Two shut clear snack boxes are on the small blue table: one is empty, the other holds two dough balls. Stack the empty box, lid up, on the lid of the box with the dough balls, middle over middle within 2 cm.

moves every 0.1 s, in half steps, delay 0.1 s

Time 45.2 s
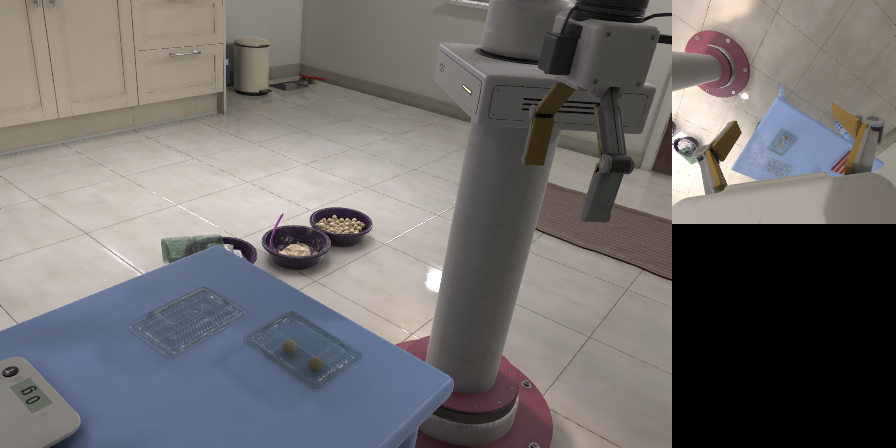C527 R566562389500600500508500400144

hold
R488508502500498500500
R465518507500492500500
R436532511500486500500
R413544516500482500500
R398552517500478500500
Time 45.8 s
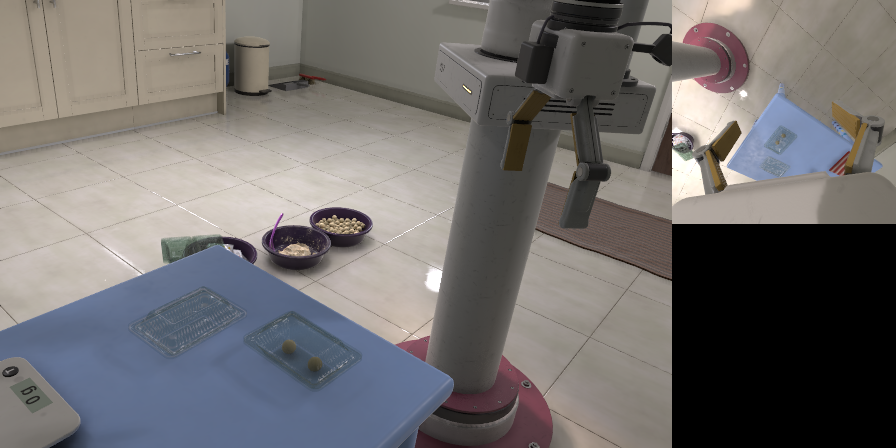C527 R557567391500600500515500401144

R390556519500476500500
R387558520500476500500
R384558520498476501500
R385558521499476503500
R385558521499476503500
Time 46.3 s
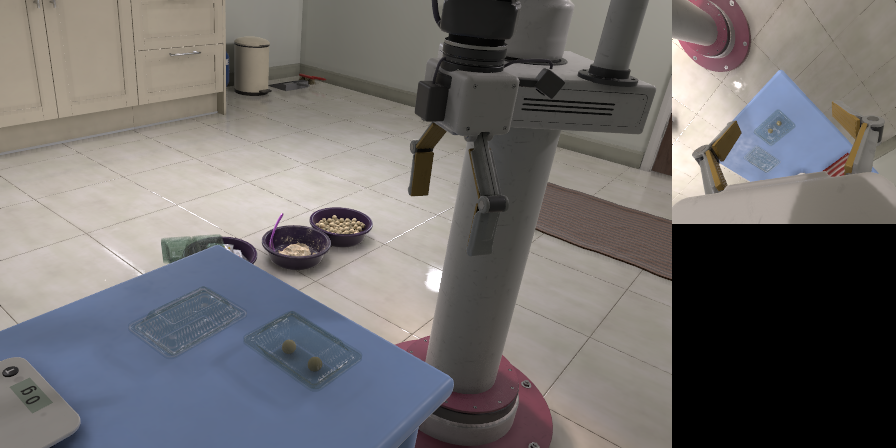C527 R533579395501600500532499405144

R386558519501476502500
R386558519501476502500
R387558520501476502500
R387558520498476501500
R385558521498476501500
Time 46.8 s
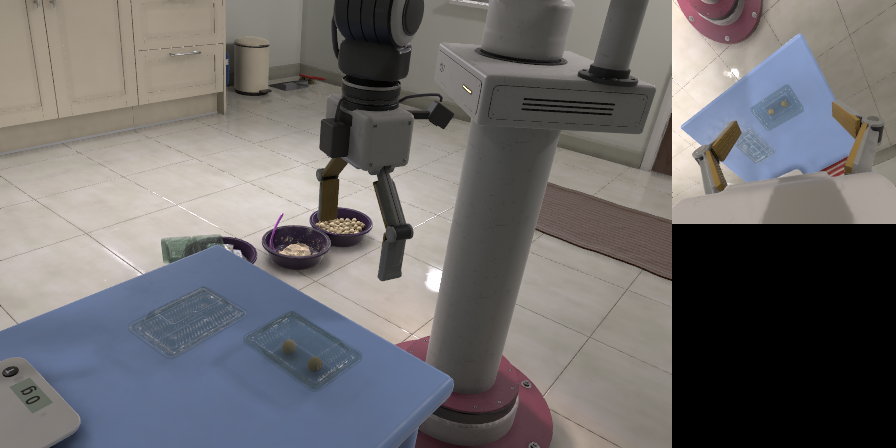C527 R508592400501600500549500413144

R384558520498476501500
R386560519499476503500
R386560519499476503500
R387562520501476502500
R387562520499476503500
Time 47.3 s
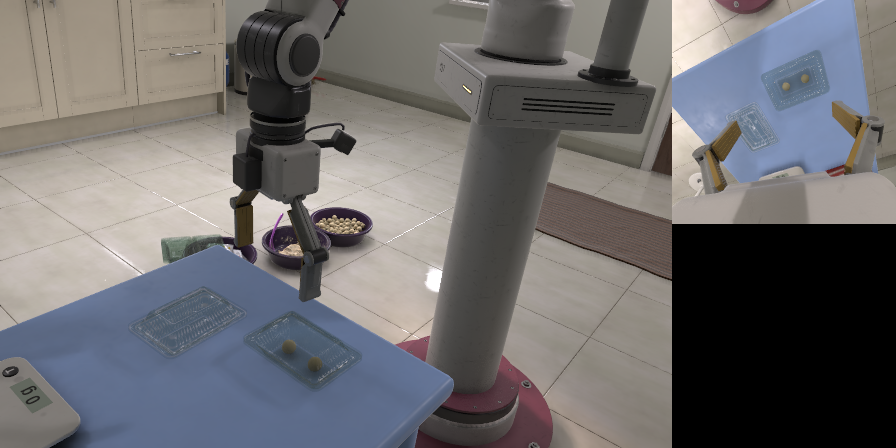C527 R483605404501600500565500424144

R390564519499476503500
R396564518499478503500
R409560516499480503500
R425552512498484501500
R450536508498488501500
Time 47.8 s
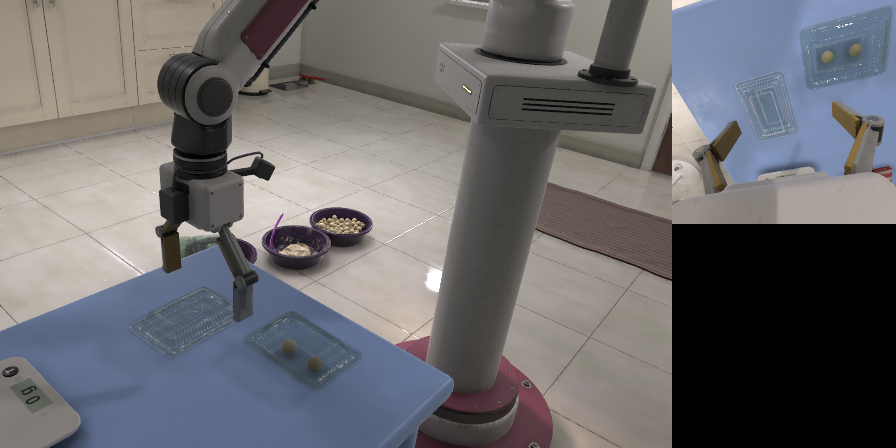C527 R462618408501600500576500435144

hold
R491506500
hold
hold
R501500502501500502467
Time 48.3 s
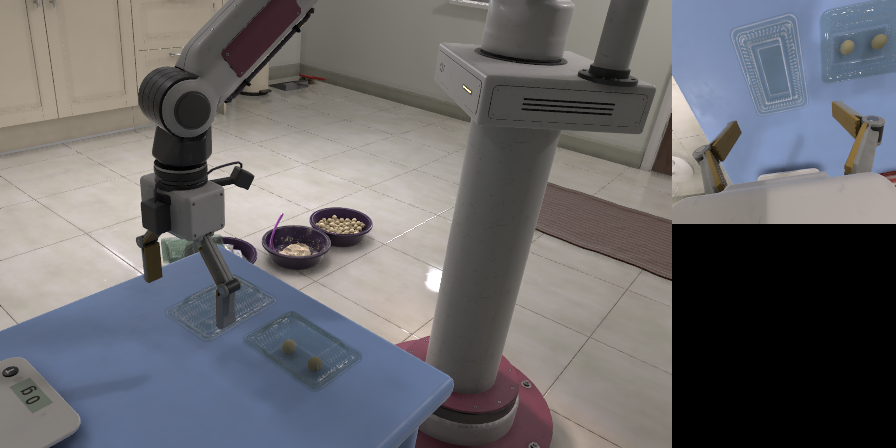C527 R458621408500600500578499438144

R512500514
R524502533
R537504549
R543506557
R539512550
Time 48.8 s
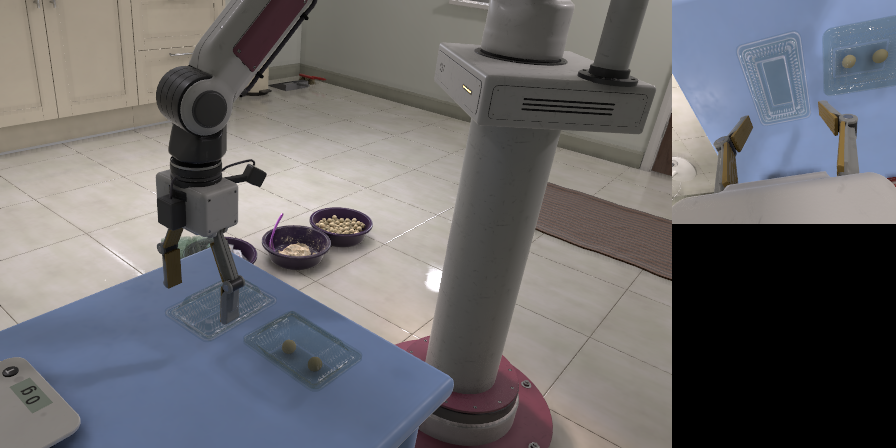C527 R463622415499600500578500438111

R532520540500498500500
R519534524
R509542513
R503544505
R501538502
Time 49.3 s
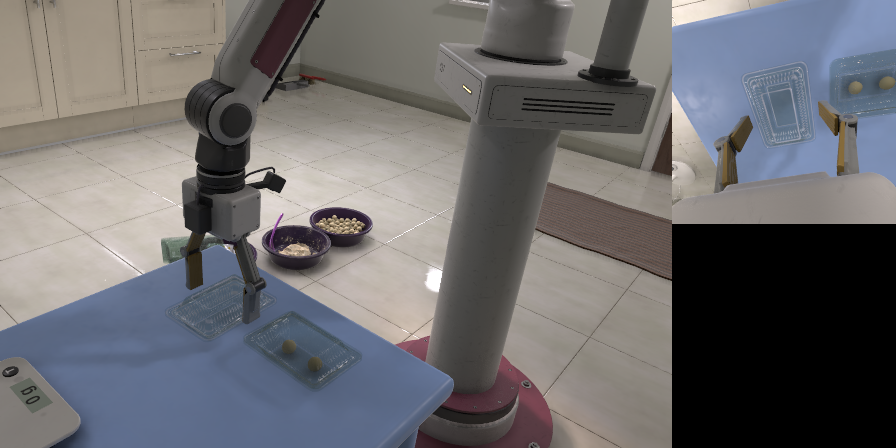C527 R468628421499600500579500438111

hold
R500510500
R500502500
hold
hold
R500500500500500500485
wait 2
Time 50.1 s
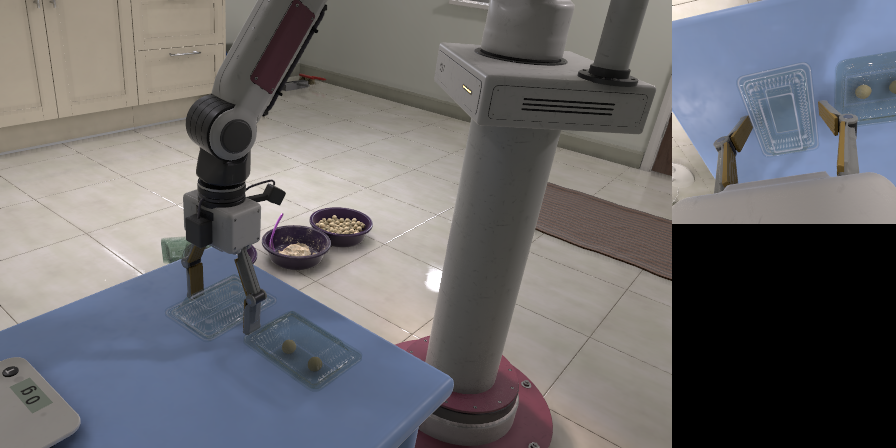C527 R468631421500600500579500438111

hold
hold
hold
R500490500500498500500
R500472500500492500500
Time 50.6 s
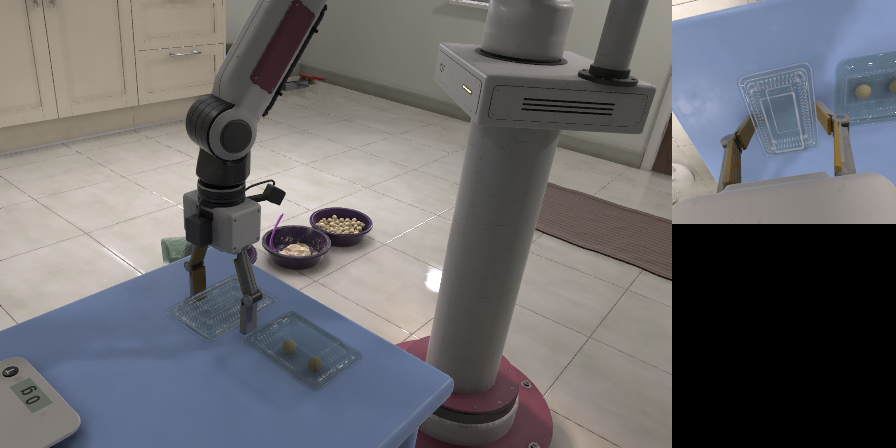C527 R468631421500600500579500438098

R499456498500482500500
R502448499500470500500
R504448498502460499500
R507448496502456499500
R512450492502454499500
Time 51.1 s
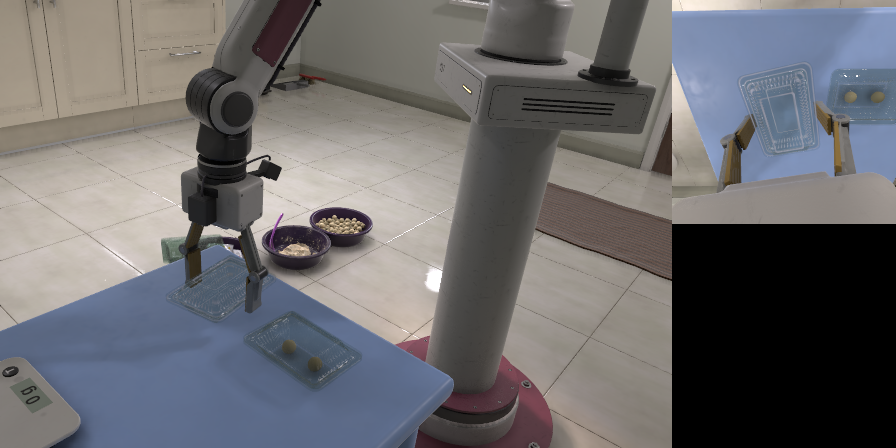C527 R468621421499600500590501457098

R519452488500454500500
R527458482500452500500
R532464479500454500500
R536472474500454500500
R542480472500454500500
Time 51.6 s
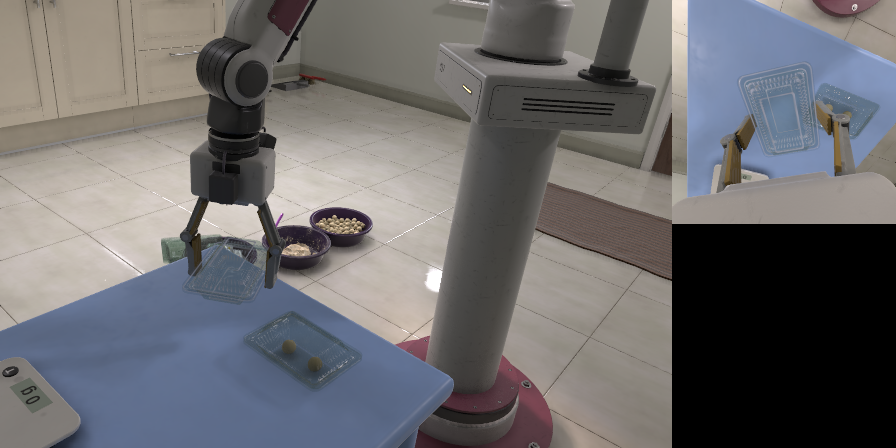C527 R474612417499600500600501491098

R543488471500454500500
R545494470502454499500
R545498470501454497500
R545500470499454498500
R545502470499454498500
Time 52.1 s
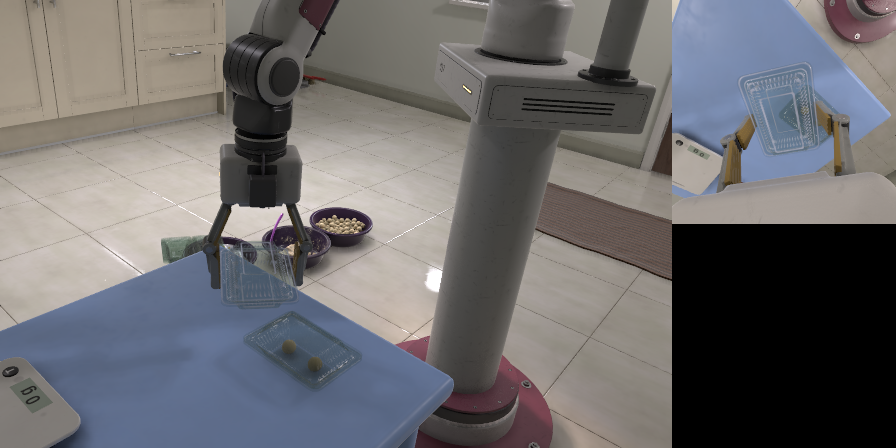C527 R484610410500600500596500527098

R545502470500454500500
R545502470500454500500
R545504470500454500500
R543508471500454500500
R542512472500456500500
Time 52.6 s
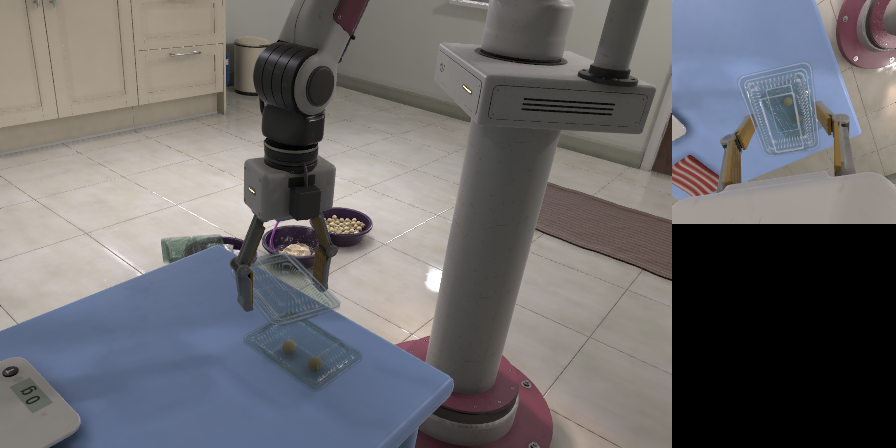C527 R492611404499600500583501555098

R535514477499460498500
R527516482499468498500
R519512488499478498500
R510508493
R504502498498496501500
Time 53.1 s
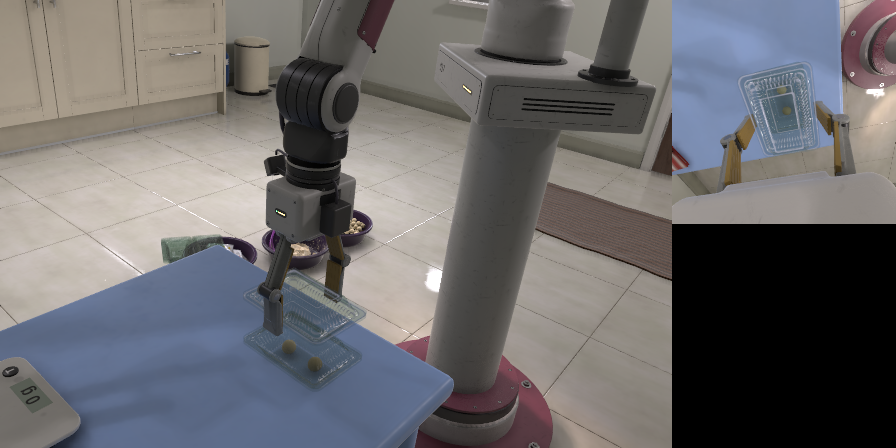C527 R499614400500600500566500575098

hold
hold
hold
R498512501
R499522503
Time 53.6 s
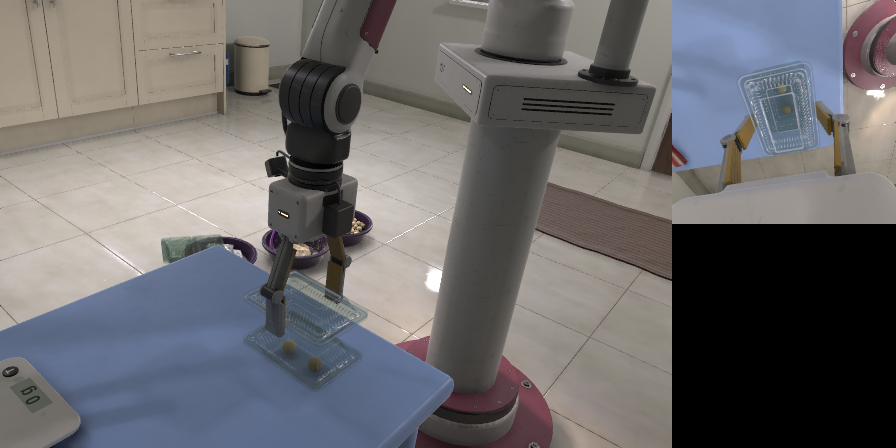C527 R499614400500600499566501575098

R499526503
R499522503500498500500
hold
R500506500
hold
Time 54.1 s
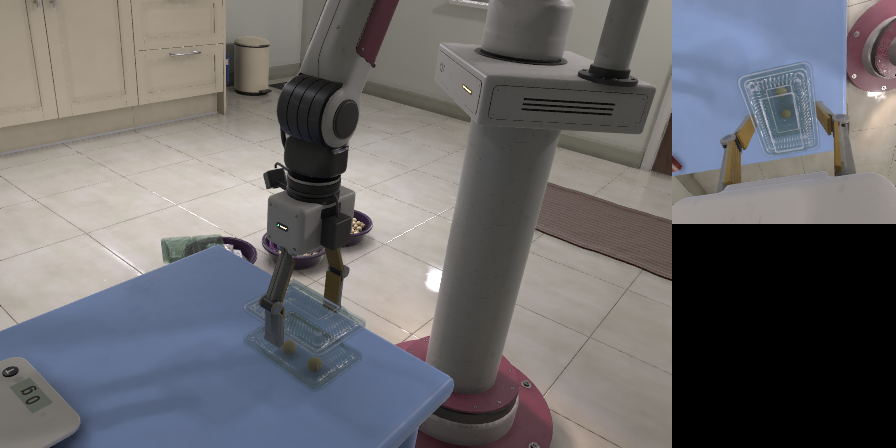C527 R499618400500600499565501576098

hold
R500500500500500500516
hold
hold
hold
hold
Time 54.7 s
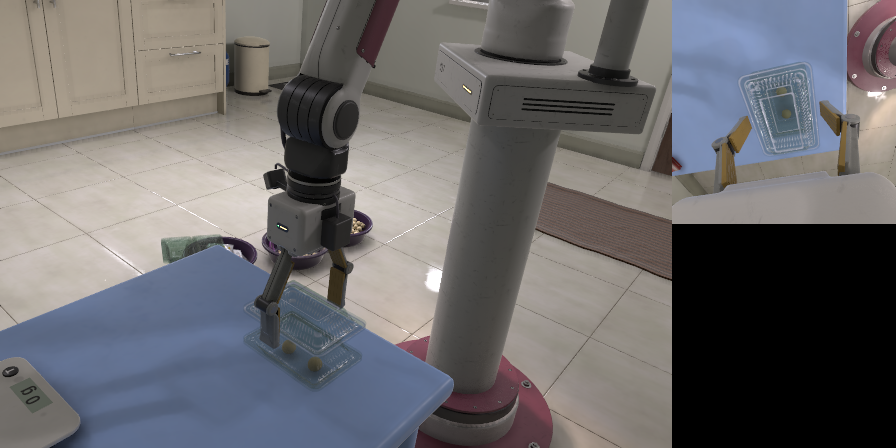C527 R499618400500600499565501576114

hold
R500488500500500500530
R500464500
R500434500
R500408500
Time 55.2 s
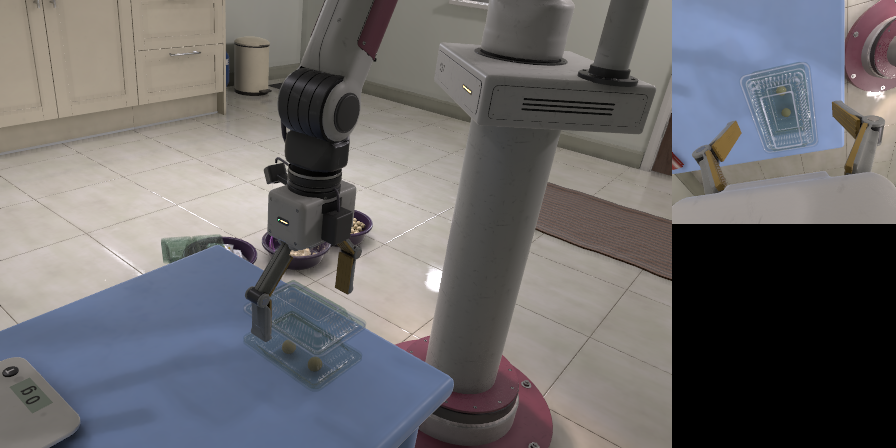C527 R499615400500600499565501576144

R500402500
R500408500
R500434500
R501464502
hold
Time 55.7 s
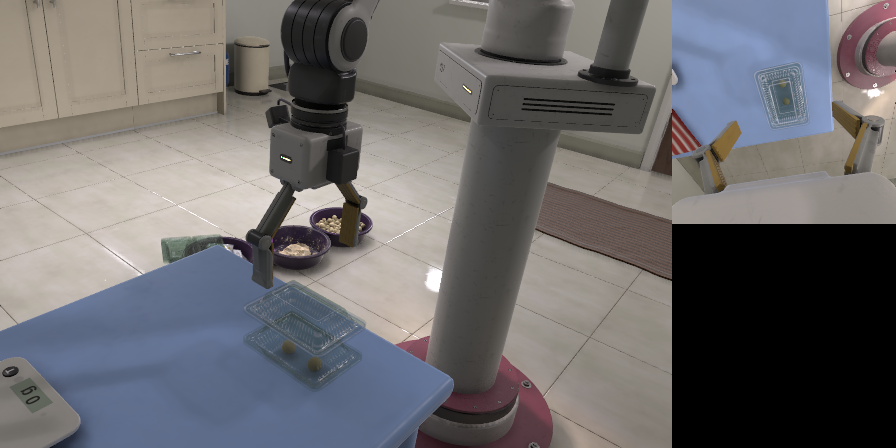C527 R499596400500600499565501576144

hold
hold
hold
hold
hold
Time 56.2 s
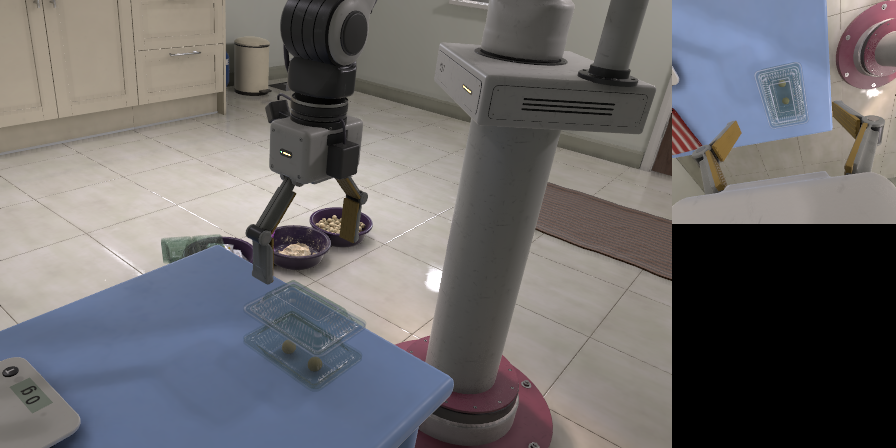C527 R499596400500600499565501576144

hold
hold
hold
hold
hold
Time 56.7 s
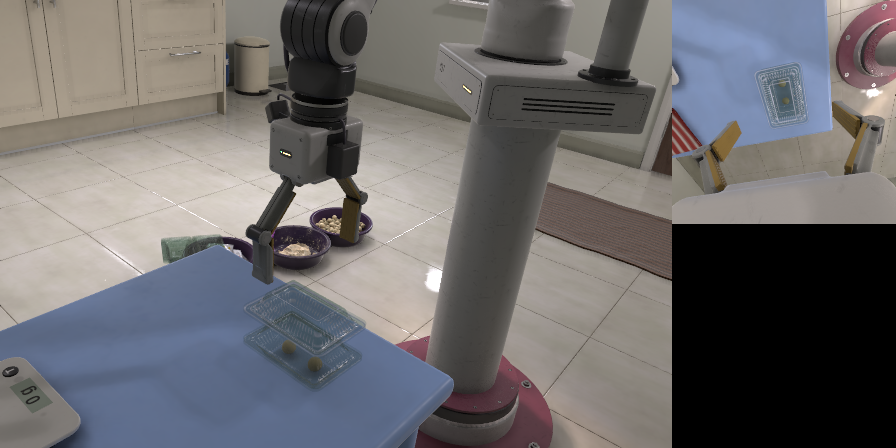C527 R499596400500600499565501576144

done
